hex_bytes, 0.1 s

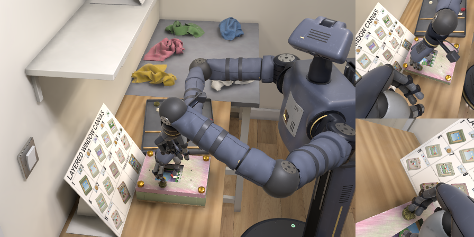R -52 1056 1115, 0 100 0, -87 0 -49, 34, tips 15 22 124, 24 71 125, 6 71 125, -10 40 66, -21 39 59. L 4 820 951, 38 92 -9, 56 -30 -77, 4, tips 15 -37 125, 24 -56 125, 6 -56 125, -10 -40 67, -22 -39 60. Base. Camera 1165, -1 59 81, 100 2 0

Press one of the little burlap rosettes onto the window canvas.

7FD7FE823800800800A59800800800800800800800800800800800800800800800800800800800800800F4D800800800800800800800800800800800800800800800800800800
